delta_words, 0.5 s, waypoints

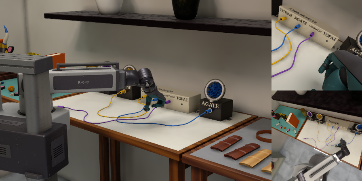R 76 605 2014, -15 97 16, 70 -1 71, 20, tips 16 20 106, 17 75 105, 6 36 87, -8 32 78, -18 32 70. Base. Camera 674, 0 24 97, 100 1 0

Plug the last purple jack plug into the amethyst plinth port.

R left 22 down 3 near 64 ccw 28 close 1t500500499i500500500m500500500r500500500l500500500 B500500500
